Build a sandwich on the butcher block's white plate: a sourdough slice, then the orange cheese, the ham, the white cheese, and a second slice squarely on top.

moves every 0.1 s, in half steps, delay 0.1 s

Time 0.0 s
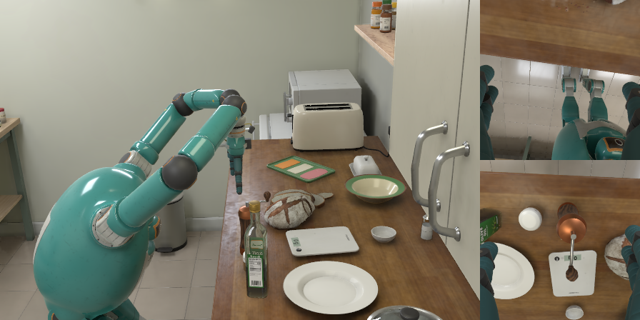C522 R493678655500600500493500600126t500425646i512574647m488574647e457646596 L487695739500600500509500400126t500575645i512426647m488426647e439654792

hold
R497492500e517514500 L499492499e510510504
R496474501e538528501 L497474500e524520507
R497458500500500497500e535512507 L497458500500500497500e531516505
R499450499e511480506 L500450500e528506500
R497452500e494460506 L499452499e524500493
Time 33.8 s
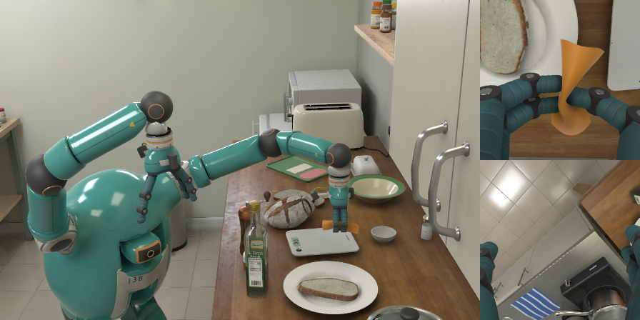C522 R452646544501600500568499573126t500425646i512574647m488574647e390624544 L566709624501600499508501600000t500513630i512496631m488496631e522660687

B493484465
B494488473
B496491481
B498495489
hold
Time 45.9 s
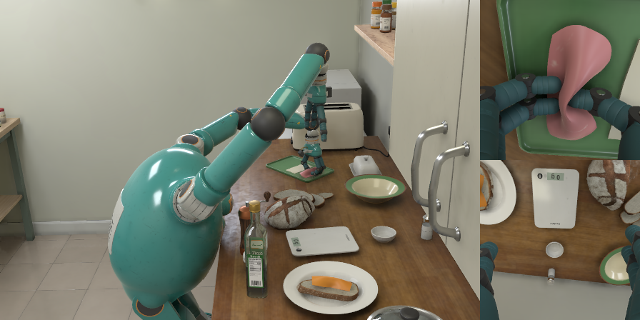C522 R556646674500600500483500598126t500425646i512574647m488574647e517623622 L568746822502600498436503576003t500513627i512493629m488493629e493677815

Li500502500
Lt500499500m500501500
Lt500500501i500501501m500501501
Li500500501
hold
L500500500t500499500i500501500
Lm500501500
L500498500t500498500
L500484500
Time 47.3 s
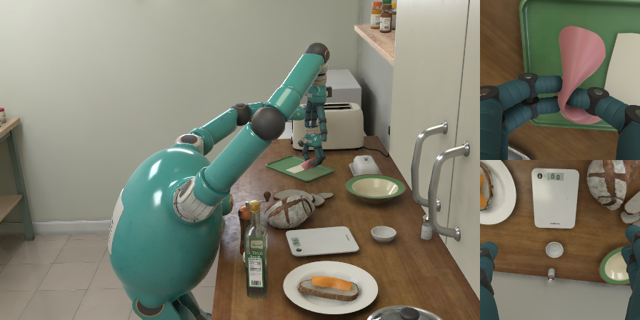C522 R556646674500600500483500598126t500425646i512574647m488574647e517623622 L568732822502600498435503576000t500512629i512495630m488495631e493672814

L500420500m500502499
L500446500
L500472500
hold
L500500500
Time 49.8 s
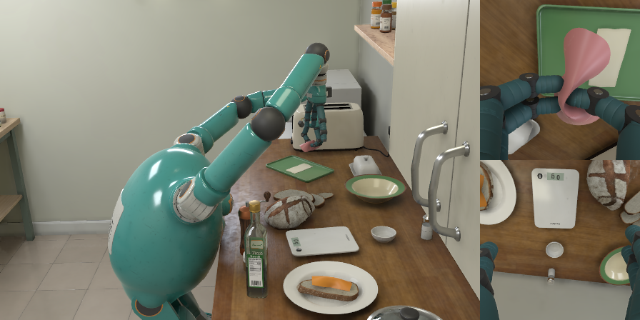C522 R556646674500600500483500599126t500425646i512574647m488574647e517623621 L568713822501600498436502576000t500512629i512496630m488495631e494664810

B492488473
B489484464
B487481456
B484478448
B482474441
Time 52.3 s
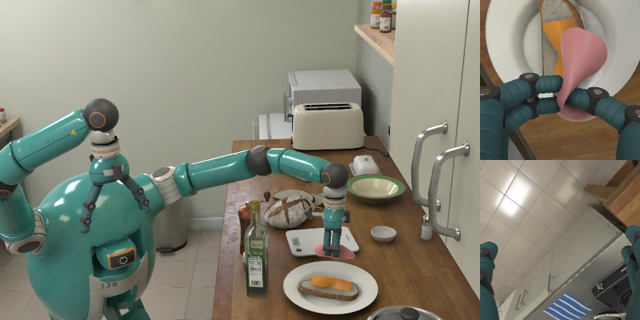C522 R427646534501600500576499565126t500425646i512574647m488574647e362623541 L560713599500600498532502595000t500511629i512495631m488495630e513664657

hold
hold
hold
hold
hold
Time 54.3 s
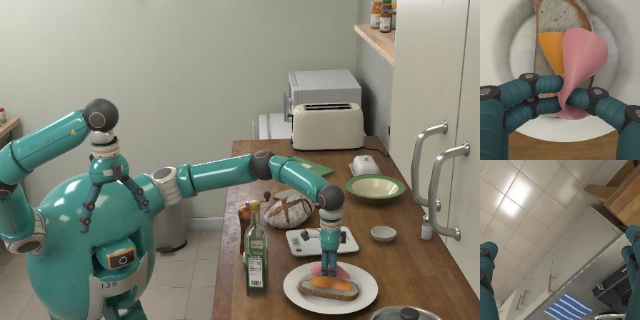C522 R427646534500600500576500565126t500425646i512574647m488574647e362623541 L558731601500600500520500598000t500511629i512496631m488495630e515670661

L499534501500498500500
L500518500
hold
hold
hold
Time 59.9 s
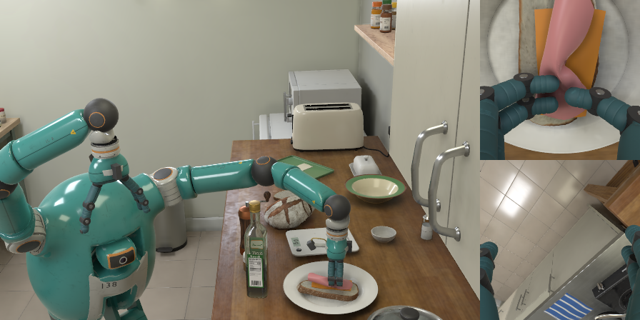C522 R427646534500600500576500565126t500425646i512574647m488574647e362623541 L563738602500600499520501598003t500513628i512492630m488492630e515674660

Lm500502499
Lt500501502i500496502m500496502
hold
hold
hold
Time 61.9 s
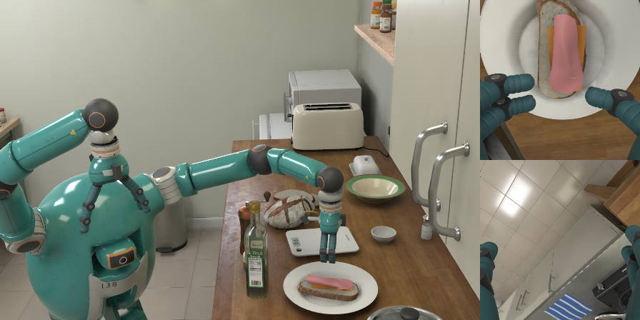C522 R427646534500600500576500565126t500425646i512574647m488574647e362623541 L557715602502600498528501596046t500533630i512469630m488469631e513665662

L459472496499524496500t500500499
L473486499500516497500
L486494500
hold
hold
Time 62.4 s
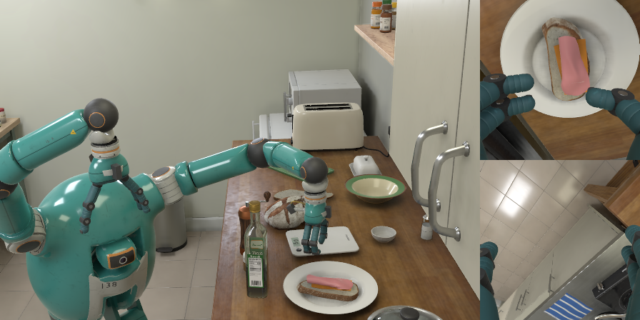C522 R427646534500600500576500565126t500425646i512574647m488574647e362623541 L549710601504600497542501591047t500533629i512469630m488469631e513661668

hold
B501501502
B502504508
B504507516
B506511525
B508515534
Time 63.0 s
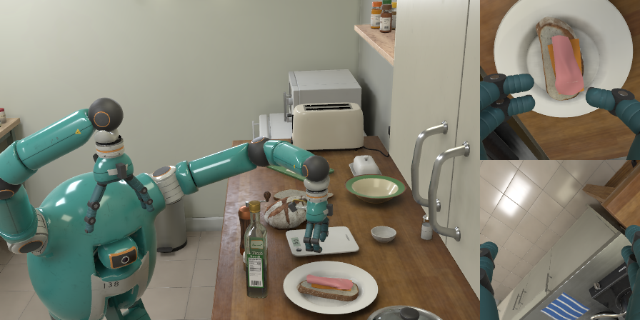C522 R431646535501600500574499567126t500425646i512574647m488574647e366623541 L551709605504600498540501592047t500533629i512469630m488469631e514661671

B510519542
B511523549
B513526556
B514529562
B515531567
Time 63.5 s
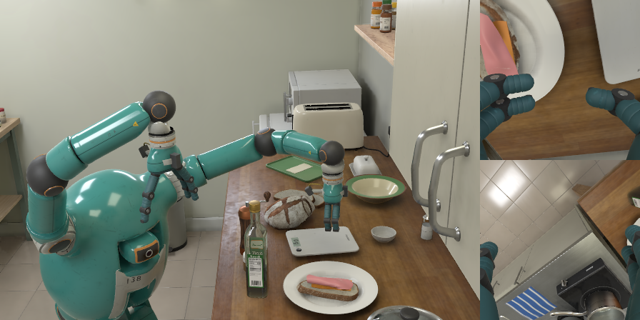C522 R460646548500600500562499578126t500425646i512574647m488574647e395623543 L567709638504600498524501597047t500533629i512469630m488469631e519662696

B516533572
B517535576
B517536579
B517537581
B518538582
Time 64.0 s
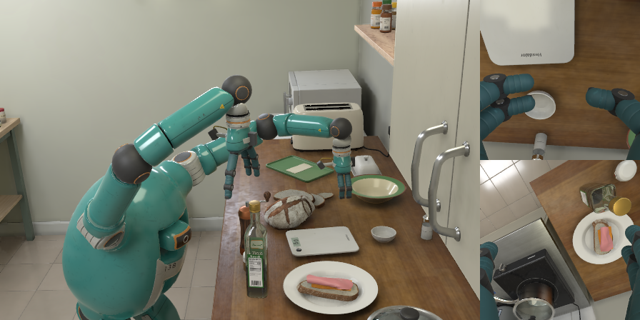C522 R502646580500600500538500592126t500425646i512574647m488574647e440623558 L581710695505600499497501600047t500533629i512469630m488469631e518662739

B518538582
B518538581
B517537580
B517536577
B516534573
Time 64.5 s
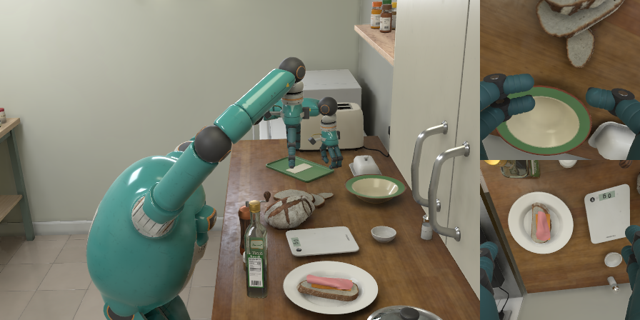C522 R536646629500600500508500600126t500425646i512574647m488574647e485623588 L576710762505600501466501594047t500533629i512469630m488469631e503662784

B515531569
B514529564
B513526558
B512523551
B510520543
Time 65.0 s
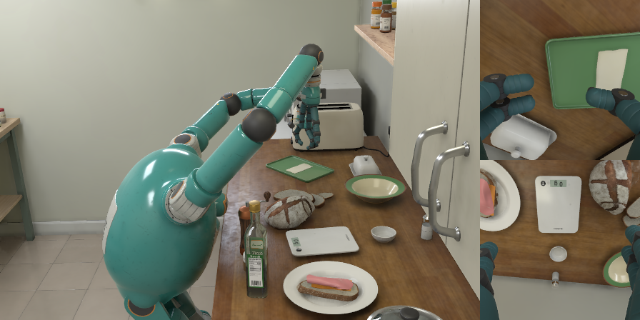C522 R552646674500600500483500599126t500425646i512574647m488574647e512623622 L557710814504600502444501583047t500533629i512469630m488469631e481662817

B509516536
B507512528
B505509519
B502505510
hold
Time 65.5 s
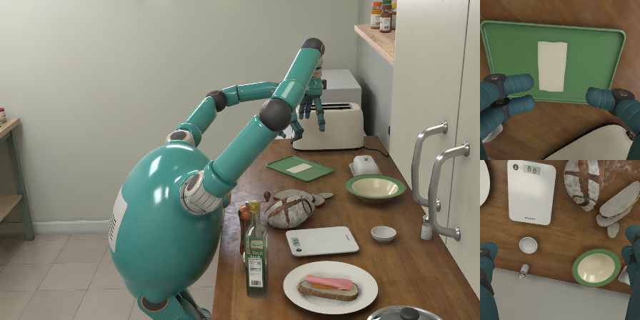C522 R556646698500600500471500596126t500425646i512574647m488574647e523623642 L543710837504600502434501575047t500533629i512469630m488469631e467662830

hold
hold
hold
hold
hold
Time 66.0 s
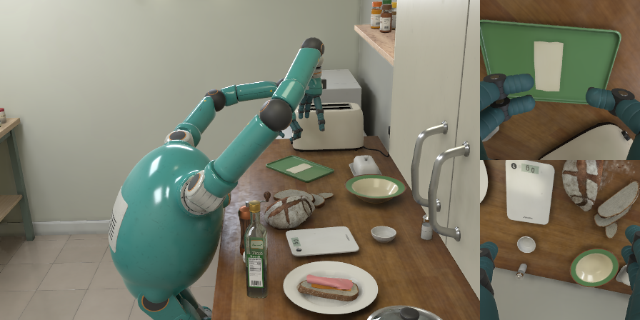C522 R555646699500600500470500595126t500425646i512574647m488574647e523623642 L542710838504600502433501575047t500533629i512469630m488469631e467662831

hold
L506518500
L514542503499500501500
L523568505497502503500
L530586507496502501500
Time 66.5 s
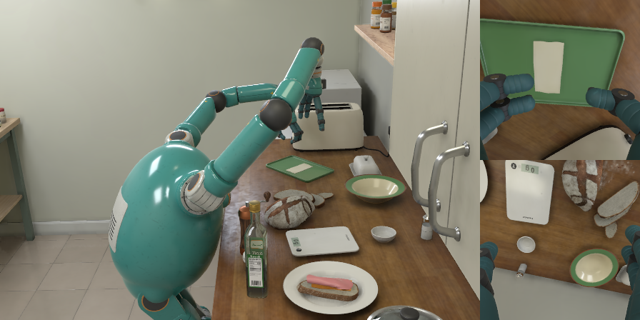C522 R555646699500600500470500595126t500425646i512574647m488574647e523623642 L544714838503600502433501575047t500533629i512469630m488469631e468663831

L533598507496502501500
L531598508
L524586507499502501500
L516570504
L507550501499500499500
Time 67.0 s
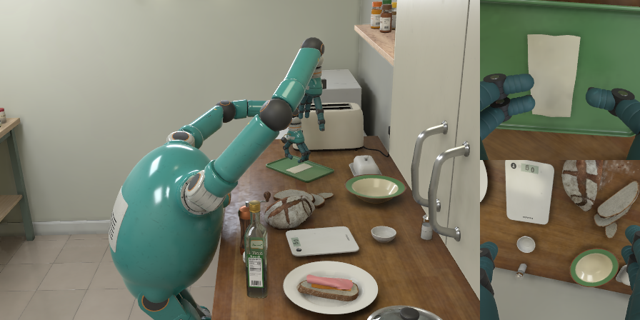C522 R555646699500600500470500595126t500425646i512574647m488574647e523623642 L551738840501600499435502576047t500533629i512469630m488469631e477674829

L501534501
L500516500
hold
hold
Lt500500501
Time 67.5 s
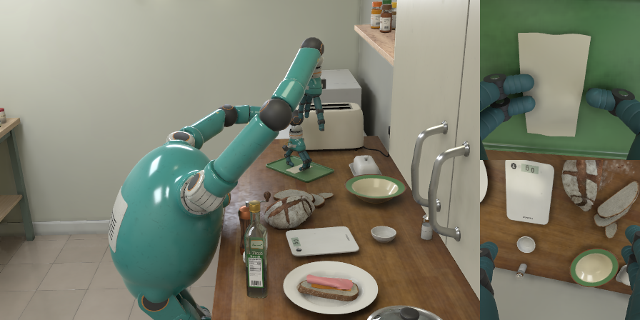C522 R555646699500600500470500595126t500425646i512574647m488574647e523623642 L552746840502600498435503576046t500533629i512469630m488469630e478678829

Lt500494501i500504501m500504501
L501504499t500486501i500511501m500512501
L501504496i500512500m500512500
L501504496t500490500i500512500m500512500
L503504497t500493500i500512500m500513500
L503504497t500495500i500510500m500510500
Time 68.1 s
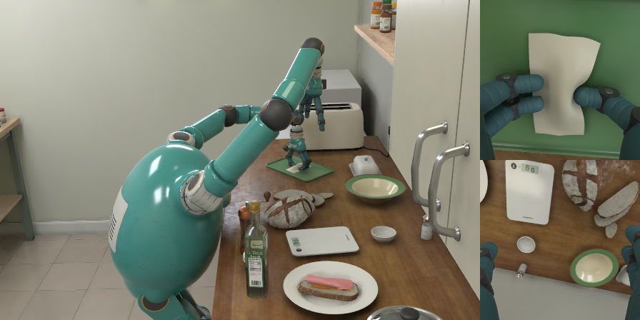C522 R555646699500600500470500595126t500425646i512574647m488574647e523623642 L553745839502600498435503576024t500520630i512479630m488479631e479678829

L503504497t500495500i500505500m500505500
L504504496500500500500t500497500
L504504496t500502499i500502500m500502500
L503502494t500500498i500504499m500505499
L503502494t500498497i500506498m500506498
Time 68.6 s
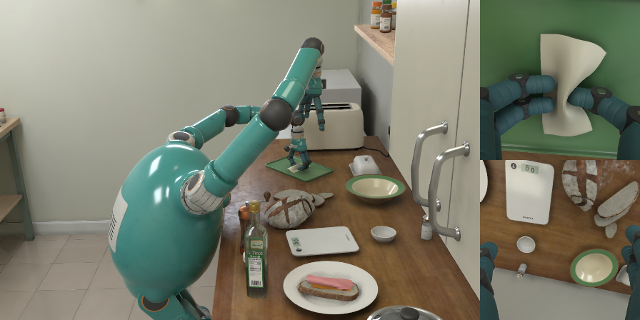C522 R555646699500600500470500595126t500425646i512574647m488574647e523623642 L554746838502600498435503576010t500515629i512488630m488488630e480678828

hold
L501500499497500500500t500497499m500504500
Lt500497500i500503500m500503500
L500500500500500500500m500503500
hold
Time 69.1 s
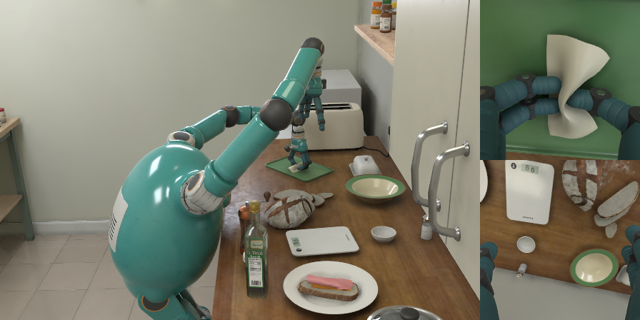C522 R555646699500600500470500595126t500425646i512574647m488574647e523623642 L554746837502600497435504576002t500513627i512493628m488494629e480678828

Li500502500
Lt500499500m500502500
L500500500i500501500
L500498500
Lt500499500i500501500
L500496500
L500480500
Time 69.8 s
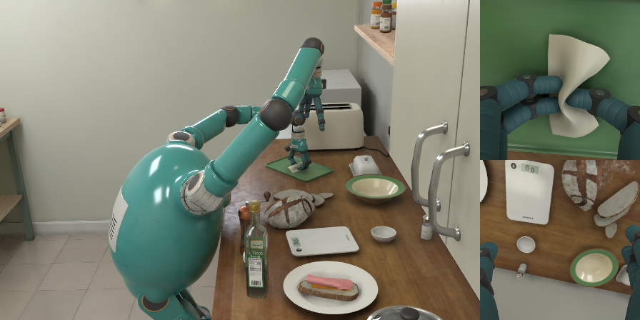C522 R555646699500600500470500595126t500425646i512574647m488574647e523623642 L554745837502600497435503576001t500513628i512494630m488495630e480678828

L500456500
L500426500
L500404500501500501500
L500398500
L501404499
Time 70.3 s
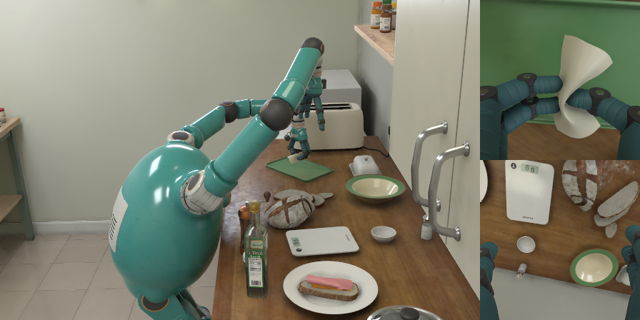C522 R555646699500600500470500595126t500425646i512574647m488574647e523623642 L554730837502600498435503576001t500513628i512494630m488495630e480672827

L500426500e507464484
L500452500501500501500
L500476500
hold
hold
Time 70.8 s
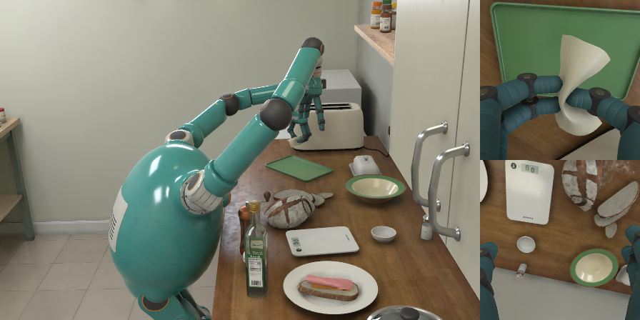C522 R555646699500600500470500595126t500425646i512574647m488574647e523623642 L554713837501600498435502576001t500513628i512494630m488495630e481664823

hold
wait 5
B499499499
B498496495
B497493491
B495489486
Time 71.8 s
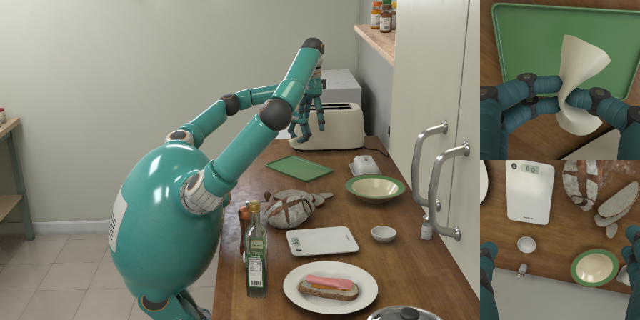C522 R555646698500600500471500596126t500425646i512574647m488574647e523623641 L555713836501600498435502576001t500513628i512494630m488495630e482664822

B494486482
B492483478
B490480474
B489477470
B488474467
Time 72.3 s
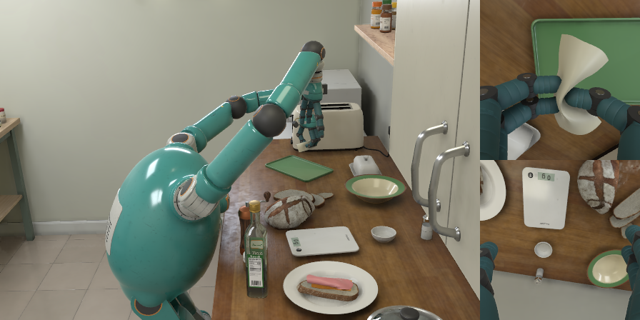C522 R554646681500600500478500598126t500425646i512574647m488574647e517623626 L564713819501600498441502581001t500513628i512494630m488495630e490664810

B486472464
B485470461
B484468458
B483466455
B482465454
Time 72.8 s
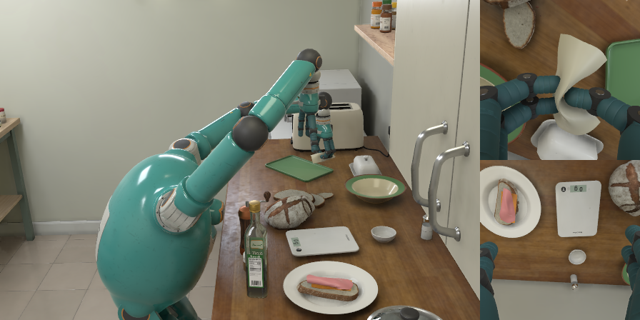C522 R547646647500600500492500600126t500425646i512574647m488574647e503623599 L576713782501600498453502588001t500513628i512494630m488495630e501664784

B482464452
Lm500501500 B481463451
B481462450
B481462450
B481462450
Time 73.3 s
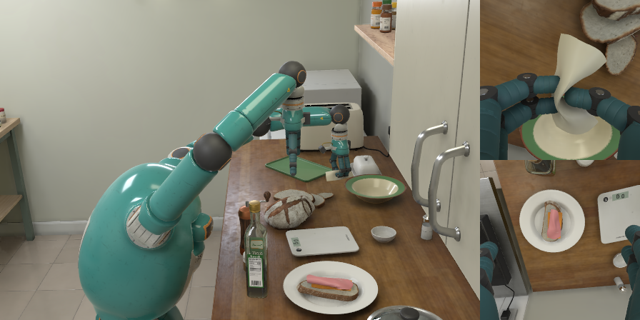C522 R531646606500600500510500599126t500425646i512574647m488574647e479623566 L584713734500600498469502595001t500513628i512494630m488495630e511664750

Li500502500 B481462450
B481462450
B481463452
Lt500498500 B482464453
B483466455
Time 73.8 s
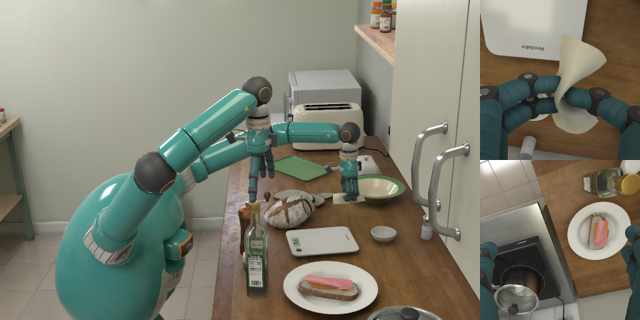C522 R507646568500600501528499596126t500425646i512574647m488574647e448623538 L583713683500600498488502599001t500513629i512495630m488495630e515664712

Lm500502500 B484468457
Lm500502499 B485470460
B486471463
Lt500498499m500502499 B487474466
B488476469
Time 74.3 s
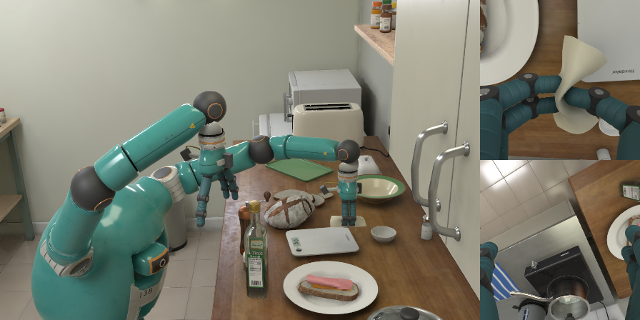C522 R481646539500600500543499590126t500425646i512574647m488574647e419623520 L575713641500600498504502600000t500512629i512495630m488495631e512664681

B490479473
B492482477
B493486481
B495489485
B496492490
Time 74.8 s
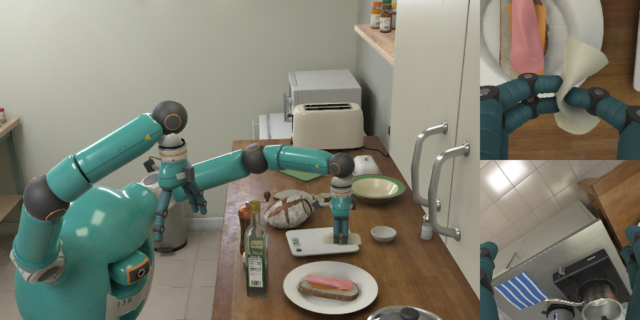C522 R463646524500600501552499585126t500425646i512574647m488574647e399623511 L567713616500600498513502599000t500512629i512495630m488495631e508664662

B498495494
hold
hold
hold
hold
